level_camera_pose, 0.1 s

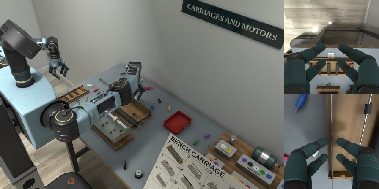R -20 976 1074, 0 100 0, -71 0 -71, 17, tips 18 -16 131, 19 17 131, -19 18 131, -19 -16 131. L -495 930 1225, 0 100 0, 70 0 71, 23, tips 19 20 131, 19 -19 131, -19 -20 131, -19 19 131. Base. Camera 1039, 2 66 75, 100 -3 0
R495744518500600500429500429017t500500500i500500500m500500500r500500500 L376732556500600500570500571023t500500500i500500500m500500500r500500500 B500500500

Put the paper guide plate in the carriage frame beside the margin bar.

R495744518500600500429500429007t500506500i500494500m500495500r500506500 L376732556500600500570500571024r500500499
